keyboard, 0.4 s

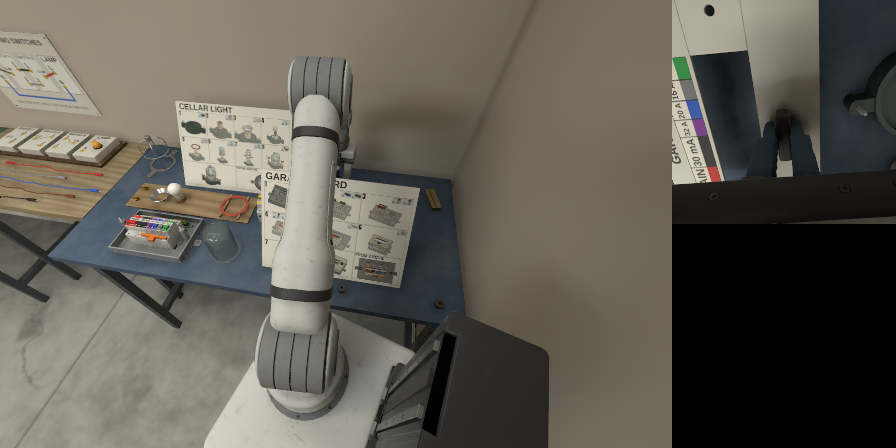R 7 658 744, 0 100 1, 98 0 -19, 11. Base. Head -64 51. Camera 760, 0 78 62, 100 0 0

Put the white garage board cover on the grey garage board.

> a19 r106 s12 e7 x11
